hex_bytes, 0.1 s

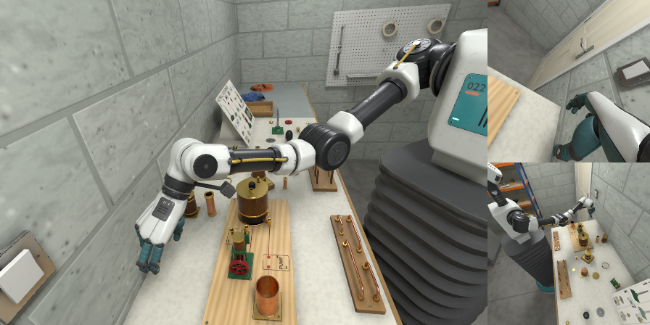R -200 431 345, -25 96 11, -38 1 -93, 70, tips 15 4 125, 24 89 125, 6 90 125, -10 40 66, -21 39 59. Base. Camera 592, -3 52 85, 100 6 0

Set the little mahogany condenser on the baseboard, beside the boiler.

7D9724802811800842448800800800800800800800800800800800800800800800800800800
